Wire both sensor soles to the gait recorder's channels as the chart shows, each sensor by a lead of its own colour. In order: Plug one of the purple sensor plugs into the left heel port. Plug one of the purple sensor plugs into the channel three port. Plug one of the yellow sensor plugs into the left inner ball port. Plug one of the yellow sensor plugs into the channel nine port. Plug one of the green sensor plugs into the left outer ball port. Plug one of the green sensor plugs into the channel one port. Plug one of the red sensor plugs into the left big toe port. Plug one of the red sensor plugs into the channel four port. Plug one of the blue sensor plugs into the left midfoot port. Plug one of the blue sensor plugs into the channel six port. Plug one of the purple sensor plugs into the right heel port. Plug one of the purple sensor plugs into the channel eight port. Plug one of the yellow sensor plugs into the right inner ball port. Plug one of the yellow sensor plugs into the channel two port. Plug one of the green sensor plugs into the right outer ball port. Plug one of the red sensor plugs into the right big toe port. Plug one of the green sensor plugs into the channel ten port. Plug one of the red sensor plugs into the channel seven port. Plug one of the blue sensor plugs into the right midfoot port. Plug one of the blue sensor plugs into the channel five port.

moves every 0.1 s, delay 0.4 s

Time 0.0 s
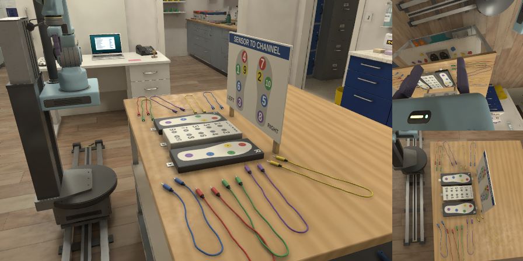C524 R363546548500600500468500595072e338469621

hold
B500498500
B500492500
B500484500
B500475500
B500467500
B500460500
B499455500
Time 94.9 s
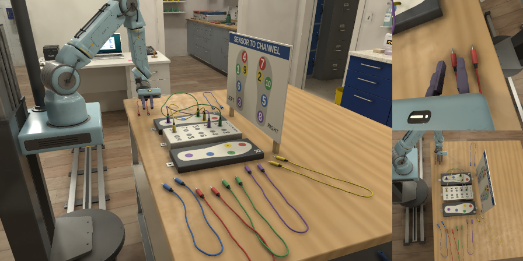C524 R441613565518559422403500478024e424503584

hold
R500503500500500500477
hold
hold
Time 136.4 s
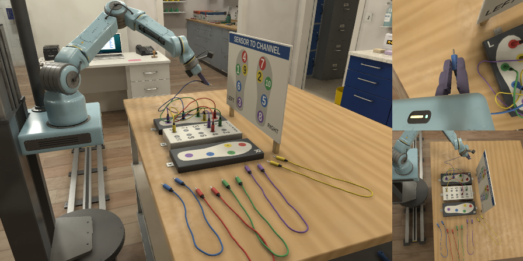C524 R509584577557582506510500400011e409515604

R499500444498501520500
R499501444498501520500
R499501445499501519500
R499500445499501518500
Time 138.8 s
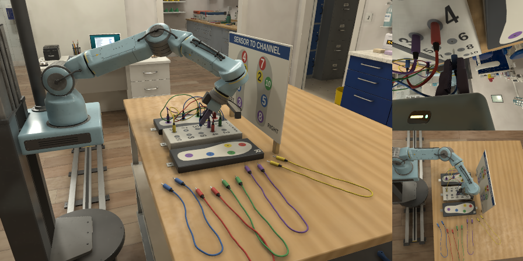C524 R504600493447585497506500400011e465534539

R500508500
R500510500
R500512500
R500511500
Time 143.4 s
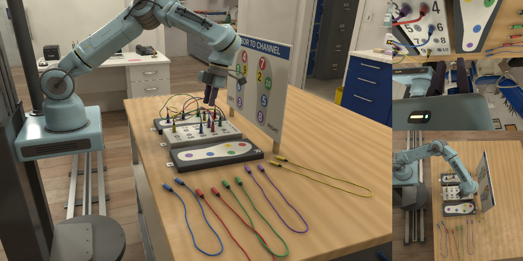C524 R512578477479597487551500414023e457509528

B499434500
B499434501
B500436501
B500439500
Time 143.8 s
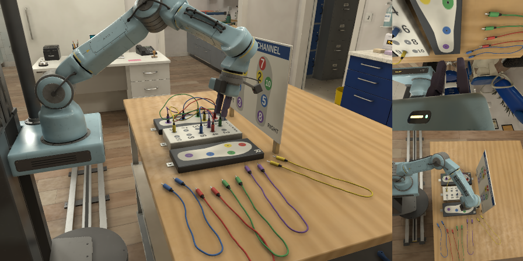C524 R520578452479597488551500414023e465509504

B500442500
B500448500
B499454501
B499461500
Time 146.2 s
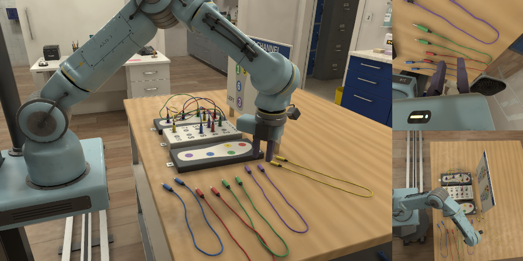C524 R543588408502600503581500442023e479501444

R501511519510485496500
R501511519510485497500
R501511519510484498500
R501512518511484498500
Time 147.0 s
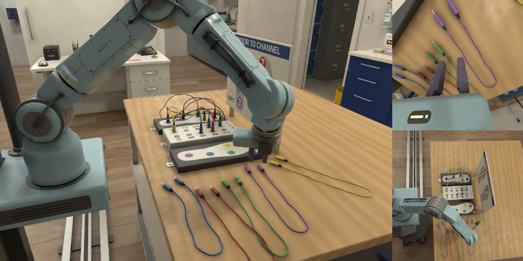C524 R544597423506595532598500482023e481501433

R499511518510485501500
R499510517509485502500
R500506510506491501500
hold
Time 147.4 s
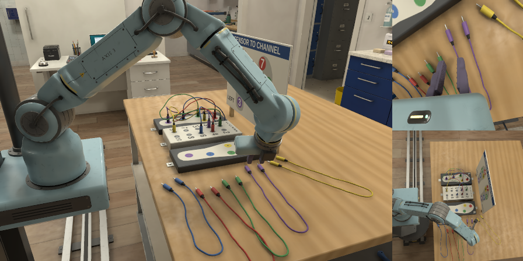C524 R544603432496587549600500508023e485507427

hold
R498505505507501502500
R497509509513501504500
R497511509516501504500
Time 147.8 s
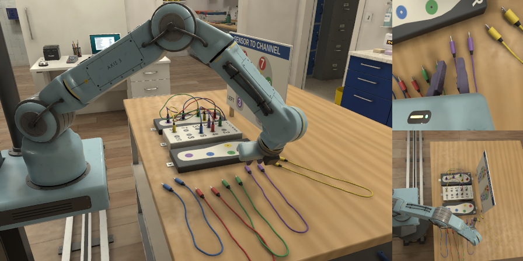C524 R544606438486581557597500525023e490514423

R496510511516501504500
R496511510516501504500
R498511509515501503500
R498512506511501502500
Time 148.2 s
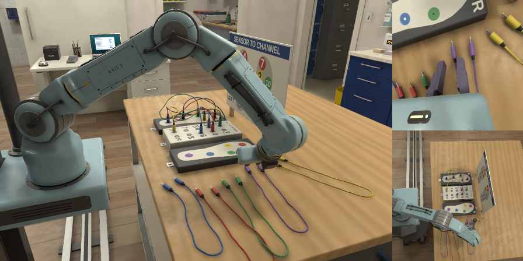C524 R543609440483573566597500524023e492517420

R498512505
R499510503
R500507501
hold
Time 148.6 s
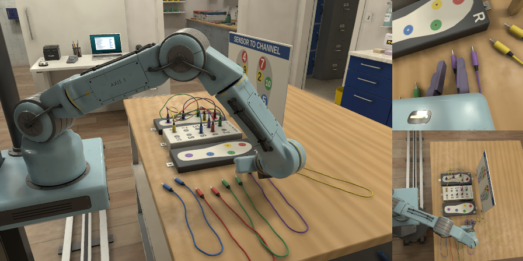C524 R542614444481555581597500523023e495526412

R500502500500500500500
R500502500500500500477
hold
hold
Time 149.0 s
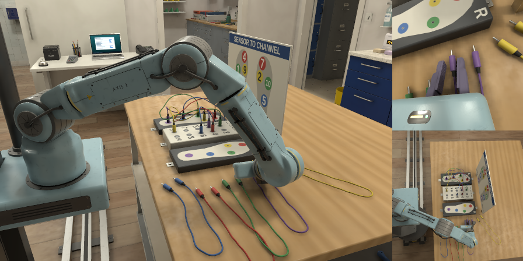C524 R542617445481553583597500523023e497530411

hold
hold
hold
hold
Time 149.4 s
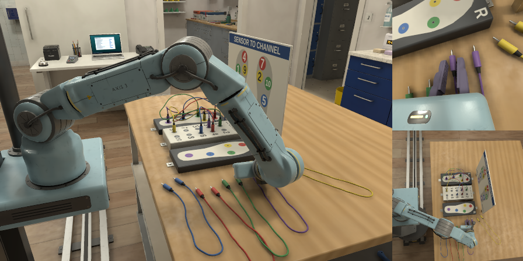C524 R541617445481553583597500523013e497530411

hold
R500491500495500499500
R499479500491500498500
R496467501486500497500
R494464500483500496500
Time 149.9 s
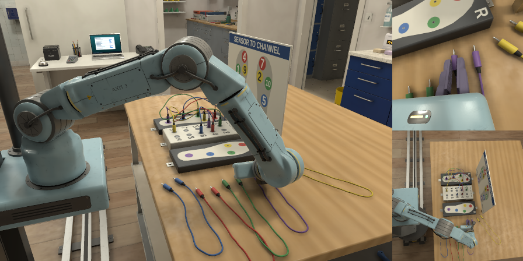C524 R541617445481553583597500523011e497530411

R493462501481500495500
R493463500481500496500
R492462501481500496500
R490462502480499496500
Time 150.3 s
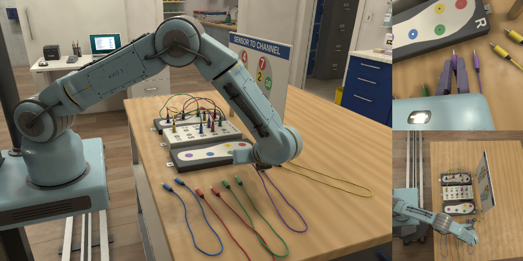C524 R541609445482563576597500522011e493520416

R485465504480499496500
R479470507481500496500
R471479509481500496500
R466486511480500496500
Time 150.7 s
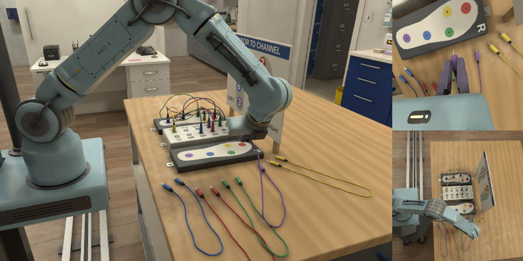C524 R537592446488583555597500522011e480500429

R464494513480500496500
R463498513480500496500
R462500514480499496500
R463501513481499496500
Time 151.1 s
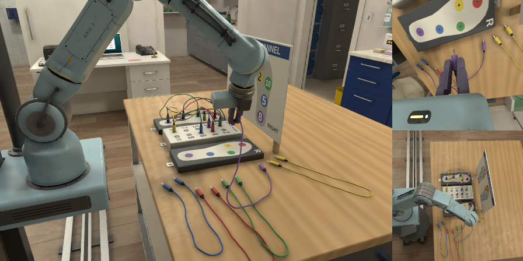C524 R526579449494597525597500523011e464486441

R464506512481500496500
R466511512480500496500
R472522510480500496500
R480531506481500496500
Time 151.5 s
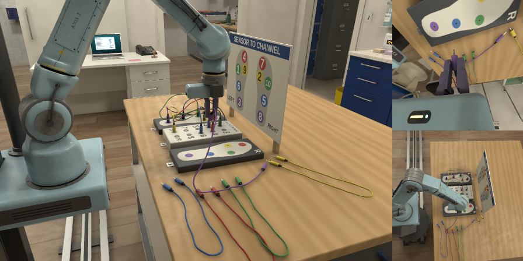C524 R510578454501600497597500523011e447478452

R489535502481500495500
R495535500483500496500
R498531499488500497500
R500525499494500499500
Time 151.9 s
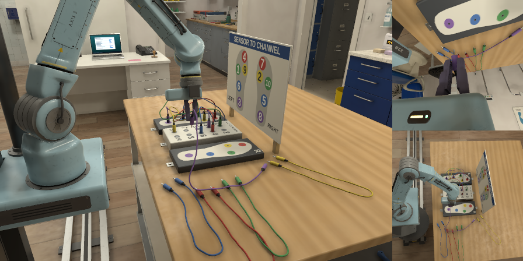C524 R497585459507595469597500523010e436478466

R500514499498500500500
hold
hold
hold
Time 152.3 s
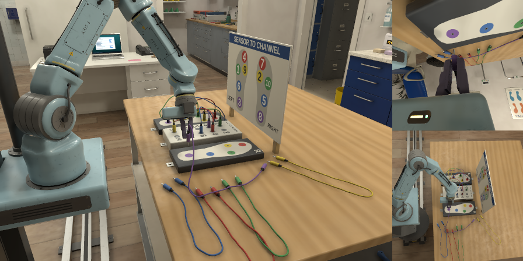C524 R495599459512585449597500523011e437491487

R500506500500500499500
R501512500501500499500
R501512501
R501509500
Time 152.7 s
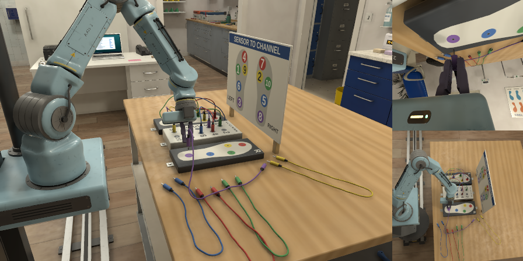C524 R495601458512585448597500523011e438494490

R500507500
R500508500
R500509500
R500510500
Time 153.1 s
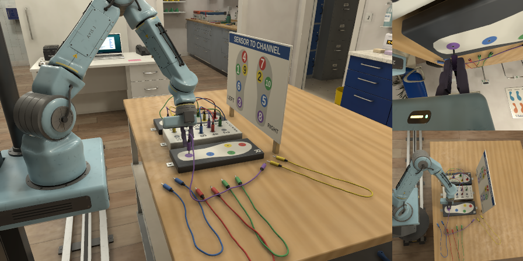C524 R495605458512585449597499523011e440496492

R500510500
R500511500
R500509500
hold
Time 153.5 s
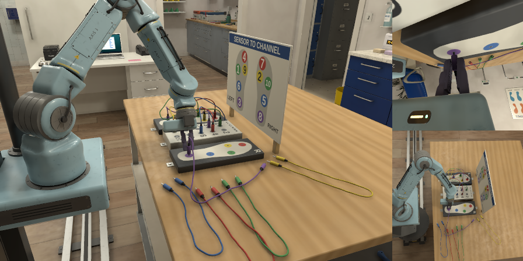C524 R495609458513585449597499523011e442499493

R500503500
R500499500
hold
R500498500
hold
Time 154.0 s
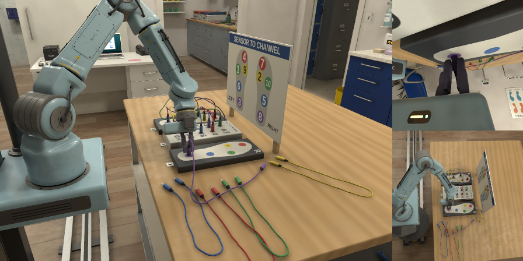C524 R495610459513585448597499523011e443501495

hold
R500498500500500500512
hold
hold
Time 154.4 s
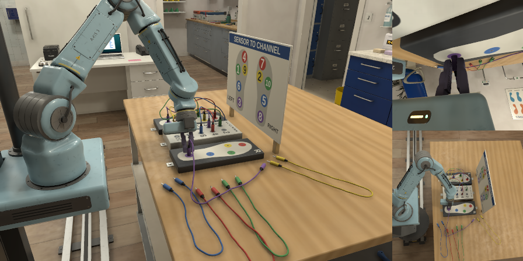C524 R495610458513585449597499523011e443500494

hold
R500497501
R502490503
R503481503
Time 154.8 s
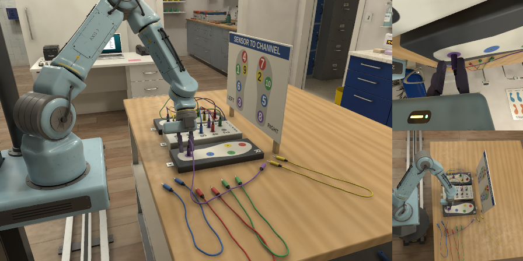C524 R495609458513585449597499523023e442500494

R502474502
R500467500
R500462500
R501460500
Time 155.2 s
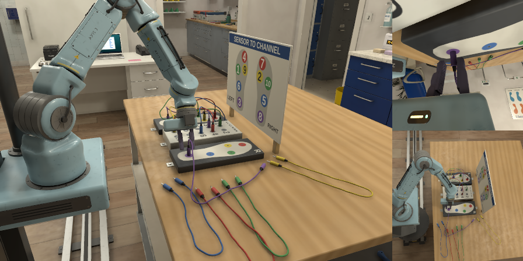C524 R496607459512585449597499523023e442498493

R501462500
R500466500
R500471500
R500480500
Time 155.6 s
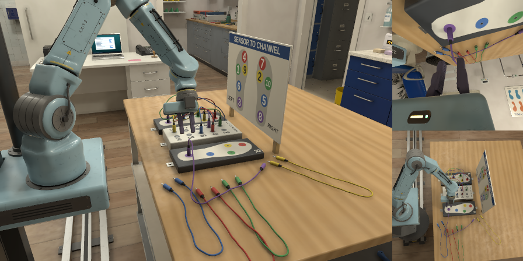C524 R496592459512585450597499523023e435490486

R500491500499500500500
hold
hold
hold
